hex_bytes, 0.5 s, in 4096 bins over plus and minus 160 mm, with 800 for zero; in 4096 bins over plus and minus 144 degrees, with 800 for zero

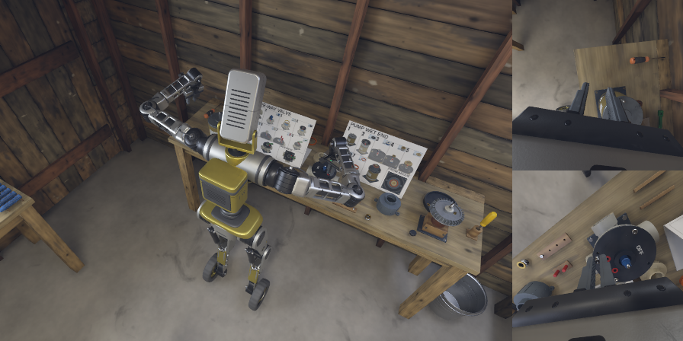R 421 1209 1075, 0 100 0, -66 0 75, 10. L -340 1039 1450, -25 93 28, 75 0 66, 32. Base. Camera 1352, 2 75 67, 100 -2 0

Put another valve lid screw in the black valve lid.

7FD8098A98018017EDFED800800800800800800B5C800800800
